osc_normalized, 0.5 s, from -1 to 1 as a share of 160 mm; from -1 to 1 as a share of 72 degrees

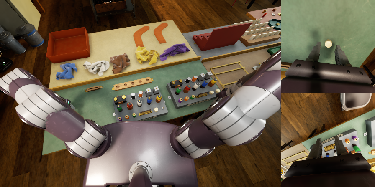R 269 -449 232, 1 -1 -100, -1 100 -1, 41. L 300 517 56, 0 0 -100, -27 96 0, 47. Base. Head 0 62. Camera 6 1 866, 47 0 -88, 0 -100 0

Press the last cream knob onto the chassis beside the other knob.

[0.000, 0.000, 0.000, 0.000, 0.000, 0.000, 0.13, 0.006, 0.005, -0.056, 0.000, 0.000, 0.000, 0.01, 0.000, 0.000, 0.000, 0.000, 0.000]
